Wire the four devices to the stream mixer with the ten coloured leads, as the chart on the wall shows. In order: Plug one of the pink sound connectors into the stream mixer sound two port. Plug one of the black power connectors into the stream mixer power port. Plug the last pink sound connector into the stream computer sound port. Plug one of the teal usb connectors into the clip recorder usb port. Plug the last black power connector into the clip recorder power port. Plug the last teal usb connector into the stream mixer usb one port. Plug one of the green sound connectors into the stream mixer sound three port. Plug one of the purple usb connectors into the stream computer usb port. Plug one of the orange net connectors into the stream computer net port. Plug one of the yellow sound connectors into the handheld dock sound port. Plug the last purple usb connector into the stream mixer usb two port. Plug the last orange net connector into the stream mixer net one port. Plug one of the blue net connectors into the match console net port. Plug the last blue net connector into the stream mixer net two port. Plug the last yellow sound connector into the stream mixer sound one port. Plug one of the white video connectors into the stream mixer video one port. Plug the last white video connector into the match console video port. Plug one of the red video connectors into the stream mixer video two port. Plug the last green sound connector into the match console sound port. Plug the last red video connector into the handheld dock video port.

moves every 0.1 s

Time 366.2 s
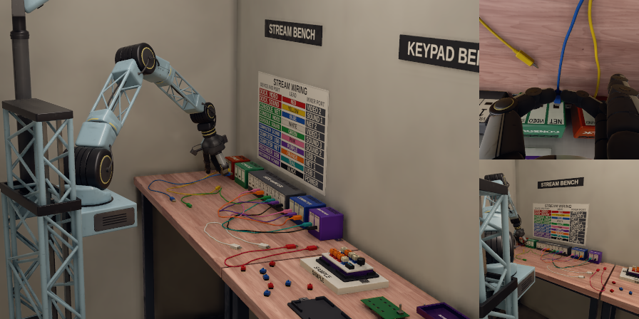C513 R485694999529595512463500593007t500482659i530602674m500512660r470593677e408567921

R504501501497501499500
R505501502497501499500
R505501503497501499500
R506500501i500506496r500501500
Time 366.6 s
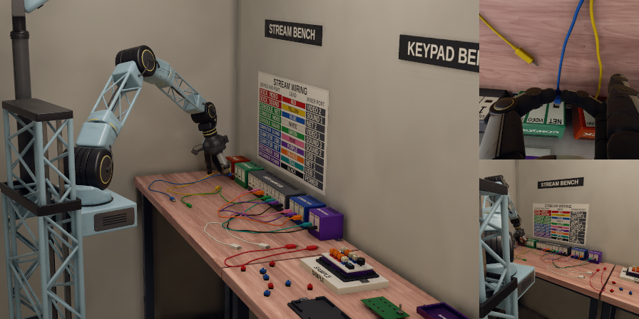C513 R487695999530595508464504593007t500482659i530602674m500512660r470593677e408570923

R506501501498500500500
R504501501498500500500
R504501501
R503501501
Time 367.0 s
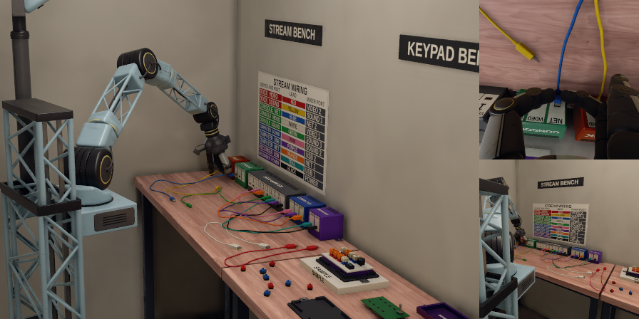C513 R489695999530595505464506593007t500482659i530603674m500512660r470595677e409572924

R503501501
R504501501
R504500501
R505500501500499500500m500485491
